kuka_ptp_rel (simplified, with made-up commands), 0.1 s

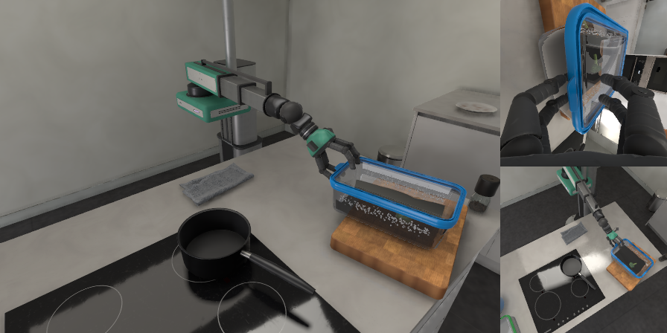R joints -84 148 151 27 -39 -33, 77 971 1045, -21 80 -56, -14 55 83, 50, tips 18 -33 146, 18 33 146, -18 32 146, -18 -34 147. Torso joints 853. Camera 752 1405 1495, -51 -70 -50, -80 60 -3

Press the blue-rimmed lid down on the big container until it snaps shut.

PTP_REL {A1 -0.10, A2 3.1, A3 3.0, A4 0.00, A5 0.14, A6 0.06}
GRIP(50.4)
